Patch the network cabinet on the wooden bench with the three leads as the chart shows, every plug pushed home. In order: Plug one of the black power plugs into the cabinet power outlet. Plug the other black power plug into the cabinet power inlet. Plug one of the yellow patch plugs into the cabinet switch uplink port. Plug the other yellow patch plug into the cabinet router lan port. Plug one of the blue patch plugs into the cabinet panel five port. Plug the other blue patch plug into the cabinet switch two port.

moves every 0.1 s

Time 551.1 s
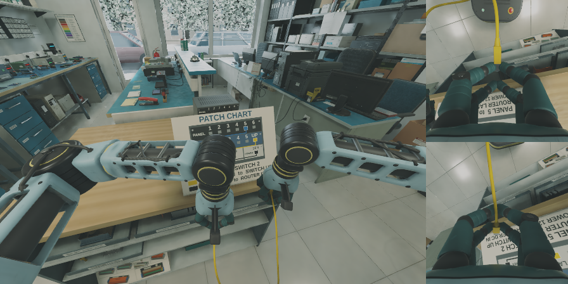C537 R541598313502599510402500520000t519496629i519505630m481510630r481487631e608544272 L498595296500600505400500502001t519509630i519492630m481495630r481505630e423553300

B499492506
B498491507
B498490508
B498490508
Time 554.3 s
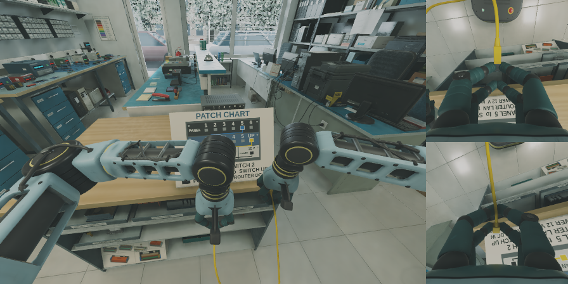C537 R541598313502599510402500520000t519496629i519505630m481510630r481487631e608544272 L498596295500600505400500502001t519509630i519492630m481495630r481505630e423553299

B498492506
B499493506
B499493505
B499495504
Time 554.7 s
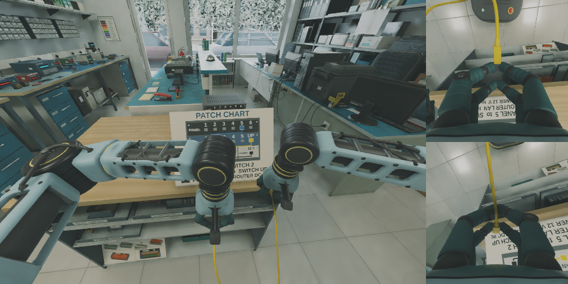C537 R541598313502599510402500520000t519496629i519505630m481510630r481487631e608544272 L498595296500600505400500502001t519509630i519492630m481495630r481505630e423553300

Li500533476 B499496503
hold
hold
B500499501
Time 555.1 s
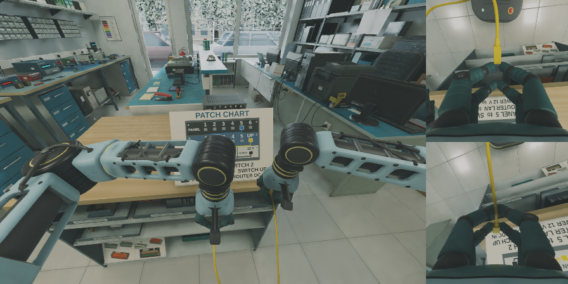C537 R541598313502599510402500520000t519496629i519505630m481510630r481487631e608544272 L497595296500600505400500502001t519509630i519492630m481495630r481505630e423553300

B500498502
B500497503
B499495503
B499494504
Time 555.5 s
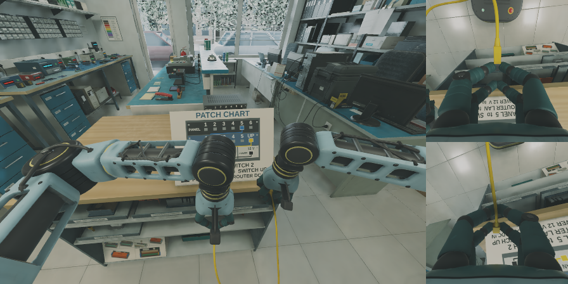C537 R541598313502599510402500520000t519496629i519505630m481510630r481487631e608544272 L498595295500600505400500502001t519509630i519492630m481495630r481505630e423553299

B499493505
B498492506
B498491507
B498490508
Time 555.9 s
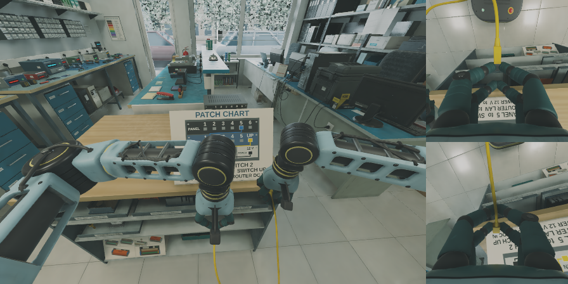C537 R541598313502599510402500520000t519496629i519505630m481510630r481487631e608544272 L498595295500600505400500502001t519509630i519492630m481495630r481505630e423553299

B499490508
B498490508
B498490508
B498489508
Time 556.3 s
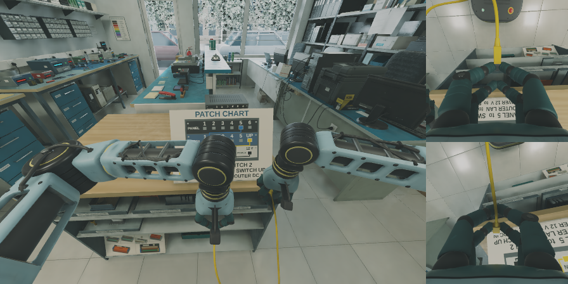C537 R541598313502599510402500520000t519496629i519505630m481510630r481487631e608544272 L498596295500600505400500502001t519509630i519492630m481495630r481505630e423553299

B499489508
B498490508
B498491507
B498492506
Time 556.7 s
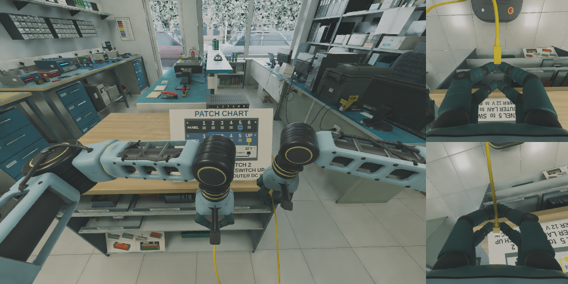C537 R541598313502599510402500520000t519496629i519505630m481510630r481487631e608544272 L497596295500600505400500502001t519509630i519492630m481495630r481505630e422553299

B499492506
B499493505
B499495504
B499497503
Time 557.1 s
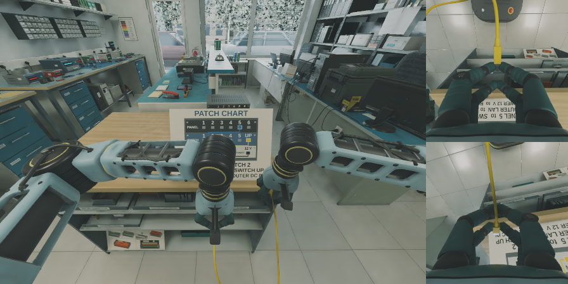C537 R541598313502599510402500520000t519496629i519505630m481510630r481487631e607544272 L497595296500600505400500502001t519509630i519492630m481495630r481505630e422553300

B500498502
hold
B500499501
B500498502
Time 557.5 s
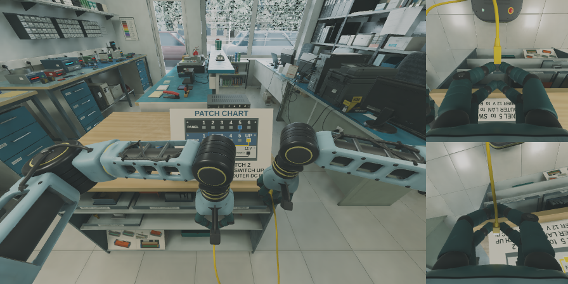C537 R541598313502599510402500520000t519496629i519505630m481510630r481487631e608544272 L498595296500600505400500502001t519509630i519492630m481495630r481505630e423553299

B499497502
B499495503
B499494504
B499493506
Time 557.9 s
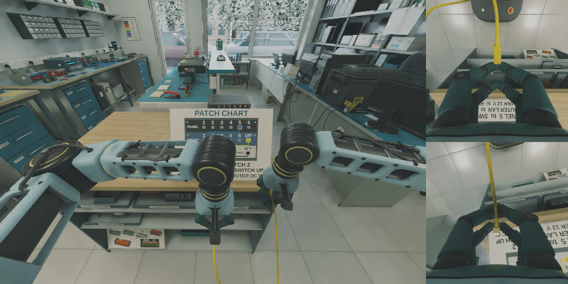C537 R541598313502599510402500520000t519496629i519505630m481510630r481487631e608544272 L498595296500600505400500502001t519509630i519492630m481495630r481505630e423553300

B499492506
B498491507
B498491507
B498490508
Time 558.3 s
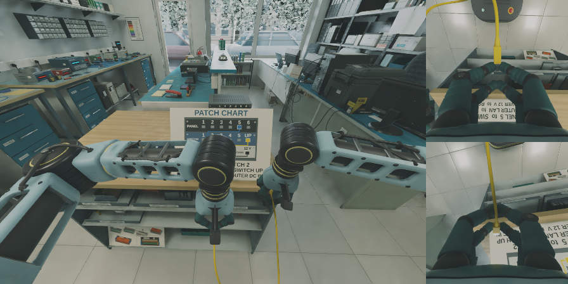C537 R541598313502599510402500520000t519496629i519505630m481510630r481487631e608544272 L498595295500600505400500502001t519509630i519492630m481495630r481505630e423553299

B498489508
B498489508
B499490508
B499490508
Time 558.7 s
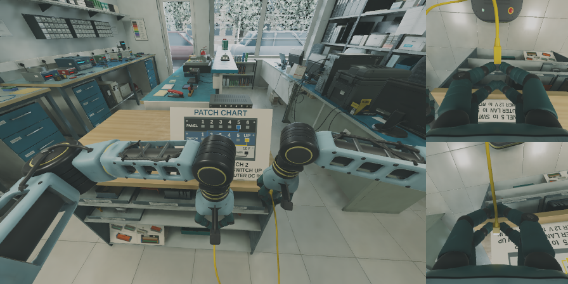C537 R541598313502599510402500520000t519496629i519505630m481510630r481487631e608544273 L498595296500600505400500502001t519509630i519492630m481495630r481505630e423553299

B498490508
B498490508
B498491507
B499492506
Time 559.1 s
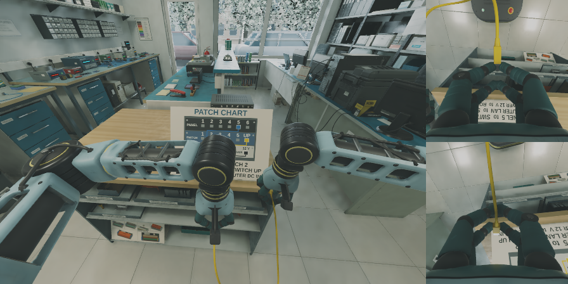C537 R541598313502599510402500520000t519496629i519505630m481510630r481487631e608544272 L498595296500600505400500502001t519509630i519492630m481495630r481505630e423553300

B499493505
B499494504
B499496504
B499497503
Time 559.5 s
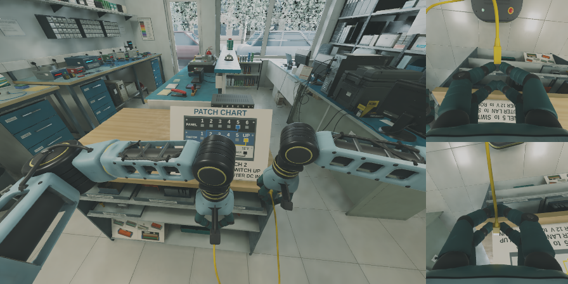C537 R541598313502599510402500520000t519496629i519505630m481510630r481487631e608544272 L497595296500600505400500502001t519509630i519492630m481495630r481505630e422553299

hold
Lt500478487i500532477
B500499501
B500497502
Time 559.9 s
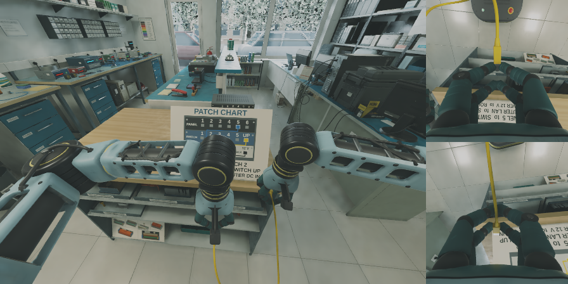C537 R541598313502599510402500520000t519496629i519505630m481510630r481487631e608544272 L498595296500600505400500502001t519509630i519492630m481495630r481505630e423553300

B500496503
B499495504
B499494505
B498492506
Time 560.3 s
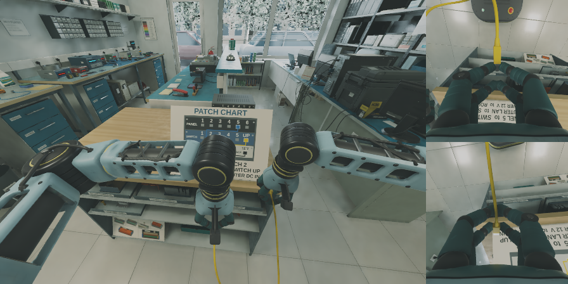C537 R541598313502599510402500520000t519496629i519505630m481510630r481487631e608544272 L498595295500600505400500502001t519509630i519492630m481495630r481505630e423553299

B498491506
B498490507
B499490508
B499490508
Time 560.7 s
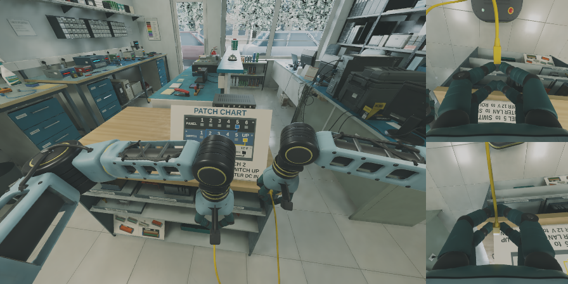C537 R541598313502599510402500520000t519496629i519505630m481510630r481487631e608544272 L498595296500600505400500502001t519509630i519492630m481495630r481505630e423553300

B498490508
B498490508
B498489508
B498490508
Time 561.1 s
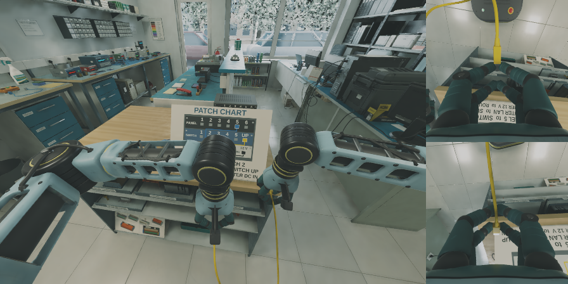C537 R541598313502599510402500520000t519496629i519505630m481510630r481487631e608544272 L498595296500600505400500502001t519509630i519492630m481495630r481505630e423553300

B498490507
B499491506
B499492506
B499494506
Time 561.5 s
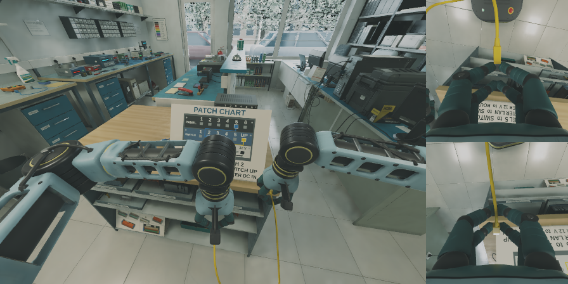C537 R541598313502599510402500520000t519496629i519505630m481510630r481487631e608544272 L497595296500600505400500502001t519509630i519492630m481495630r481505630e422553300

B499495504
B499496503
hold
B500499501
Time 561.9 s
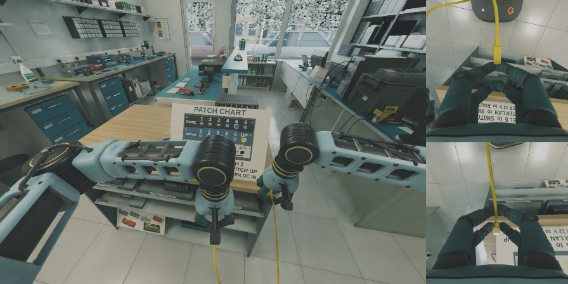C537 R541598313502599510402500520000t519496629i519505630m481510630r481487631e608544272 L497595296500600505400500502001t519509630i519492630m481495630r481505630e423553300

hold
B500499501
B500498501
B500498501
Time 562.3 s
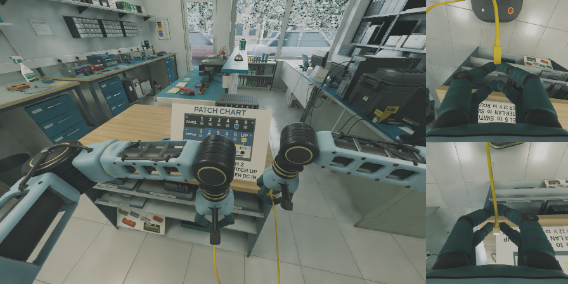C537 R541598313502599510402500520000t519496629i519505630m481510630r481487631e608544272 L498595296500600505400500502001t519509630i519492630m481495630r481505630e423553299

B499498502
B499497503
B499496503
B499496503
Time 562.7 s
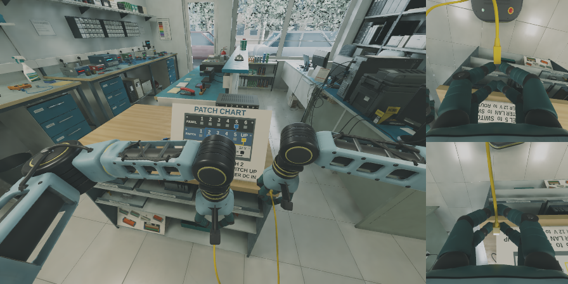C537 R541598313502599510402500520000t519496629i519505630m481510630r481487631e608544272 L498595296500600505400500502001t519509630i519492630m481495630r481505630e423553300

B499496503
B499495504
B499494504
B499493505
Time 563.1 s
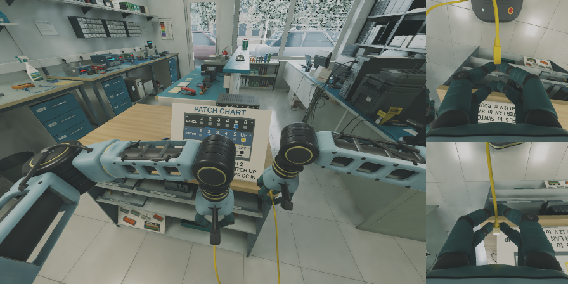C537 R541598313502599510402500520000t519496629i519505630m481510630r481487631e608544272 L498595296500600505400500502001t519509630i519492630m481495630r481505630e423553300

B499493505
B499493506
B499492506
B499492507
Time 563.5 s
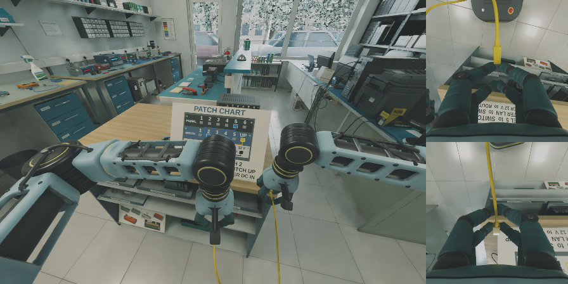C537 R541598313502599510402500520000t519496629i519505630m481510630r481487631e608544272 L498595296500600505400500502001t519509630i519492630m481495630r481505630e423553300

B498491507
B498491507
B498490507
B498490508
